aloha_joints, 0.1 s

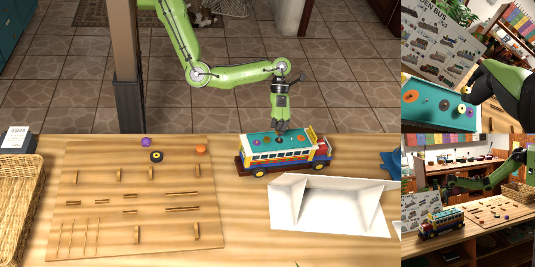R joints 23 41 84 -104 78, 481 -539 230, 0 -2 -100, -6 -100 2, 9, tips 16 31 125, 16 65 126, 6 45 62, -10 43 56. Torso joints 893. Base. Camera 121 -1474 1172, 6 70 -72, 100 -4 4
[0.394, 0.710, 1.462, -1.807, 1.364, 0.09, 0.016, 0.031, 0.125, 0.016, 0.065, 0.126, 0.006, 0.045, 0.062, -0.010, 0.043, 0.056, 0.893, 0.000, 0.000, 0.000]

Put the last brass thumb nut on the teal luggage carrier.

[0.386, 0.715, 1.475, -1.812, 1.368, 0.00, 0.016, 0.043, 0.121, 0.017, 0.055, 0.123, 0.006, 0.045, 0.062, -0.010, 0.043, 0.056, 0.893, 0.036, 0.000, 0.026]
